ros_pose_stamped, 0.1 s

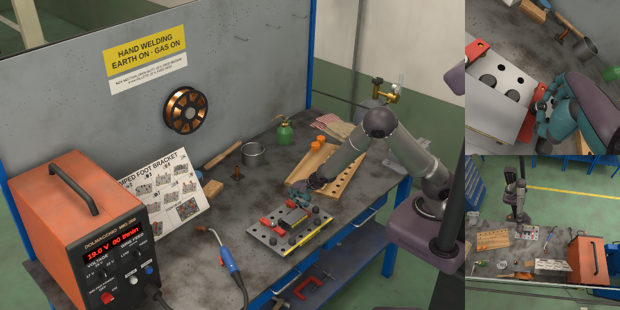R 508 187 66, 0 0 -100, 100 0 0, 9, tips 17 30 106, 18 63 108, 7 45 63, -10 43 56, -22 42 51. Base. Camera -437 1335 1332, 63 -54 -57, -67 -74 -5
pose: {position: {x: 0.5079, y: 0.1865, z: 0.0660}, orientation: {x: -0.707, y: -0.707, z: 0.001, w: 0.002}}
gripper: {position: 0.0089}
thumb: {thumb_x: 0.0171, thumb_y: 0.0302, thumb_z: 0.1064}
index: {index_x: 0.0177, index_y: 0.0630, index_z: 0.1081}
middle: {middle_x: 0.0066, middle_y: 0.0452, middle_z: 0.0631}
ring: {ring_x: -0.0104, ring_y: 0.0430, ring_z: 0.0556}
little: {little_x: -0.0219, little_y: 0.0417, little_z: 0.0508}
base: {forward: 0.0000, left: 0.0000, turn_left: 0.000}

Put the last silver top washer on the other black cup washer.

pose: {position: {x: 0.5082, y: 0.1868, z: 0.0582}, orientation: {x: -0.707, y: -0.707, z: 0.000, w: 0.003}}
gripper: {position: 0.0000}
thumb: {thumb_x: 0.0159, thumb_y: 0.0340, thumb_z: 0.1036}
index: {index_x: 0.0188, index_y: 0.0566, index_z: 0.1052}
middle: {middle_x: 0.0067, middle_y: 0.0444, middle_z: 0.0627}
ring: {ring_x: -0.0106, ring_y: 0.0433, ring_z: 0.0554}
little: {little_x: -0.0215, little_y: 0.0416, little_z: 0.0508}
